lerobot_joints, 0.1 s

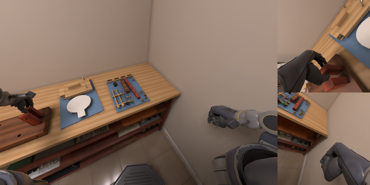R joints 106 42 -53 129 65 -105 -7, 304 -389 133, -1 0 -100, 100 1 -1, 0, tips 21 44 80, 17 48 124, 6 44 75, -10 40 66, -22 38 59. L joints 82 69 -63 82 45 -78 4, 467 595 132, -11 25 -96, -94 -35 1, 27, tips 15 -25 124, 24 -68 125, 7 -68 125, -10 -41 63, -22 -40 58. Torso joints 560. Base. Camera 112 -6 573, 70 -6 -72, -9 -100 0
{"right_j1.pos": 106.5, "right_j2.pos": 42.0, "right_j3.pos": -52.7, "right_j4.pos": 128.6, "right_j5.pos": 65.0, "right_j6.pos": -105.0, "right_j7.pos": -7.0, "right_grip.pos": 0, "right_thumb_x.pos": 21.0, "right_thumb_y.pos": 44.3, "right_thumb_z.pos": 80.4, "right_index_x.pos": 17.2, "right_index_y.pos": 47.8, "right_index_z.pos": 124.5, "right_middle_x.pos": 6.0, "right_middle_y.pos": 43.6, "right_middle_z.pos": 74.6, "right_ring_x.pos": -10.1, "right_ring_y.pos": 40.5, "right_ring_z.pos": 66.3, "right_little_x.pos": -22.0, "right_little_y.pos": 38.5, "right_little_z.pos": 59.5, "left_j1.pos": 81.6, "left_j2.pos": 69.3, "left_j3.pos": -62.6, "left_j4.pos": 82.0, "left_j5.pos": 44.6, "left_j6.pos": -77.9, "left_j7.pos": 3.7, "left_grip.pos": 28, "left_thumb_x.pos": 15.0, "left_thumb_y.pos": -25.4, "left_thumb_z.pos": 124.4, "left_index_x.pos": 24.1, "left_index_y.pos": -67.8, "left_index_z.pos": 125.2, "left_middle_x.pos": 6.6, "left_middle_y.pos": -67.6, "left_middle_z.pos": 125.3, "left_ring_x.pos": -9.8, "left_ring_y.pos": -41.2, "left_ring_z.pos": 63.3, "left_little_x.pos": -21.7, "left_little_y.pos": -39.5, "left_little_z.pos": 58.3, "t1.pos": 560.4, "forward.pos": 0.0, "left.pos": 0.0, "turn_left.pos": 0.0}

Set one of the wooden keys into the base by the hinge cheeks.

{"right_j1.pos": 106.5, "right_j2.pos": 42.0, "right_j3.pos": -52.7, "right_j4.pos": 128.6, "right_j5.pos": 65.0, "right_j6.pos": -105.0, "right_j7.pos": -7.0, "right_grip.pos": 0, "right_thumb_x.pos": 21.0, "right_thumb_y.pos": 43.8, "right_thumb_z.pos": 80.5, "right_index_x.pos": 16.9, "right_index_y.pos": 47.5, "right_index_z.pos": 124.8, "right_middle_x.pos": 5.8, "right_middle_y.pos": 43.9, "right_middle_z.pos": 73.8, "right_ring_x.pos": -10.2, "right_ring_y.pos": 39.9, "right_ring_z.pos": 66.8, "right_little_x.pos": -22.0, "right_little_y.pos": 38.5, "right_little_z.pos": 59.4, "left_j1.pos": 81.6, "left_j2.pos": 69.5, "left_j3.pos": -62.5, "left_j4.pos": 82.1, "left_j5.pos": 44.7, "left_j6.pos": -78.1, "left_j7.pos": 3.7, "left_grip.pos": 23, "left_thumb_x.pos": 15.0, "left_thumb_y.pos": -30.4, "left_thumb_z.pos": 124.4, "left_index_x.pos": 24.1, "left_index_y.pos": -63.8, "left_index_z.pos": 125.2, "left_middle_x.pos": 6.6, "left_middle_y.pos": -63.6, "left_middle_z.pos": 125.3, "left_ring_x.pos": -9.8, "left_ring_y.pos": -40.2, "left_ring_z.pos": 66.3, "left_little_x.pos": -21.4, "left_little_y.pos": -39.5, "left_little_z.pos": 58.4, "t1.pos": 560.4, "forward.pos": -0.1, "left.pos": -0.1, "turn_left.pos": 0.0}
